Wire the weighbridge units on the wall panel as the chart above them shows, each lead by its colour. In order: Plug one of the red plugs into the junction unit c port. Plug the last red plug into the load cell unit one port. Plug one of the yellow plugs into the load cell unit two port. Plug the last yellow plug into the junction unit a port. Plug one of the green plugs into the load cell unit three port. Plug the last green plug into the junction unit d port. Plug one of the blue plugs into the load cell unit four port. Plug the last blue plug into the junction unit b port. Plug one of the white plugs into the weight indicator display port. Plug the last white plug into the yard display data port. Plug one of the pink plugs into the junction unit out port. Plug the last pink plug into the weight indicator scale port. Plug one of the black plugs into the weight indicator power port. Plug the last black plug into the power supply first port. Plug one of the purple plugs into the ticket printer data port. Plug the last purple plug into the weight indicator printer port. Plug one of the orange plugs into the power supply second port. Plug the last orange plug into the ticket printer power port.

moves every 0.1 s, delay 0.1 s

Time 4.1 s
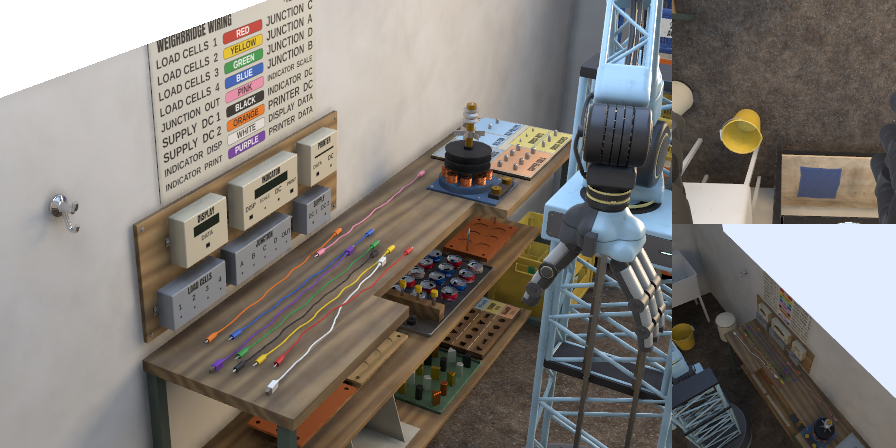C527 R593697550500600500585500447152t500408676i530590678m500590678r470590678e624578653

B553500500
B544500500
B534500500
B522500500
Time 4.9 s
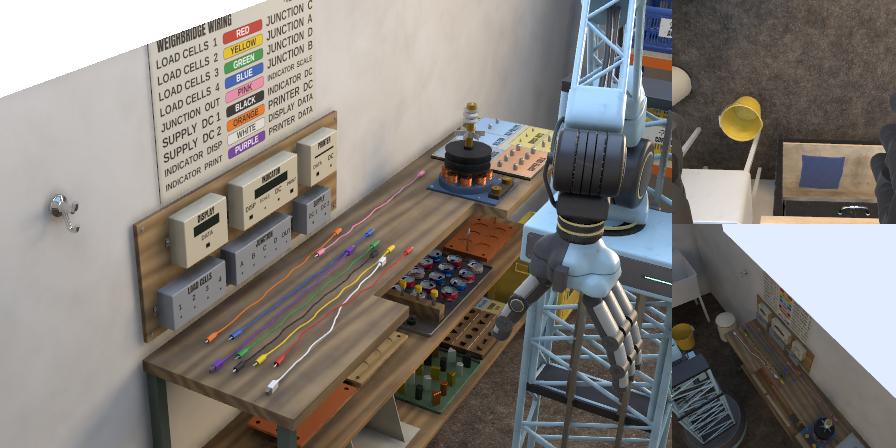C527 R580696530500600500585500447152t500408676i530590678m500590678r470590678e609578629

B500500470
R498500500 B500500461
R499499501 B500500453
B500500445
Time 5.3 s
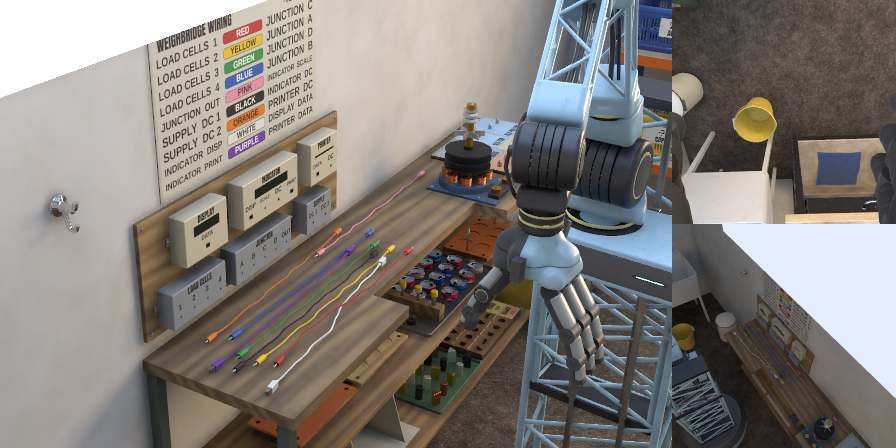C527 R566696536500600500579500439152t500408676i530590678m500590678r470590678e605578632

R499500501 B499500438
B500500432
B500500428
R499500500 B500500423
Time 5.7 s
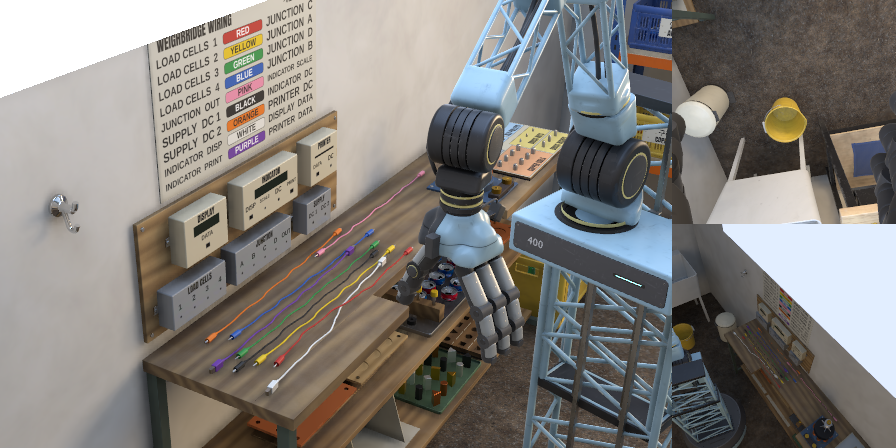C527 R540696552500600500567500426152t500408676i530590678m500590678r470590678e596578639

B500500420
B500500417
R500500501 B500500417
B500500417
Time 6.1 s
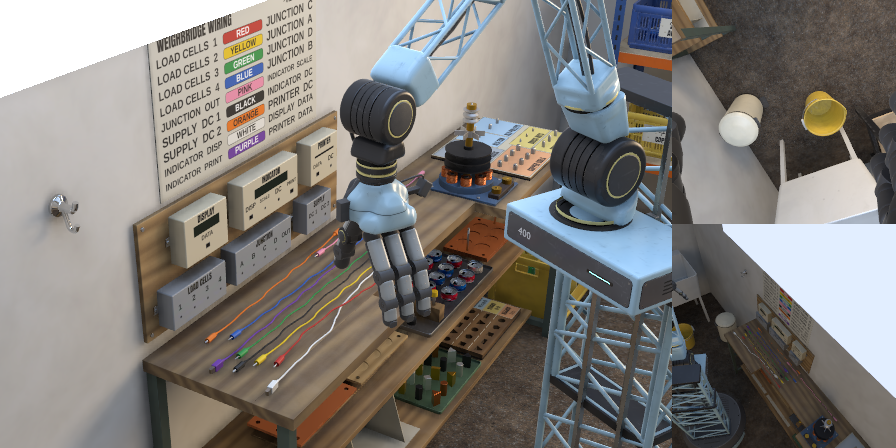C527 R512697577500600500549500413152t500408676i530590678m500590678r470590678e587578649

B500500418
B500500420
B500500423
B500500427
